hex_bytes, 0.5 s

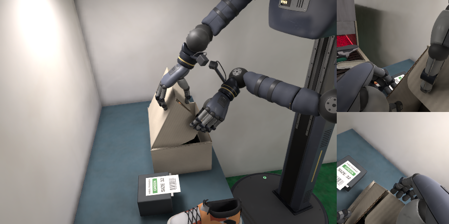R -9 423 739, 9 100 2, -98 9 -19, 62, tips 15 9 124, 21 86 125, 4 86 125, -13 86 122, -28 89 109. L 52 486 707, -70 71 4, 19 13 97, 21, tips 15 -29 124, 21 -67 125, 3 -64 125, -12 -59 120, -27 -65 109. Base. Camera 718, -4 53 85, 100 8 0

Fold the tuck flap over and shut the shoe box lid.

8008008008008008005CC8007F28028008008008008008008008008008008008007F28067217FD7EC802B918008008008008177FD80D7F98007F37BD8087FE7F1802800800800
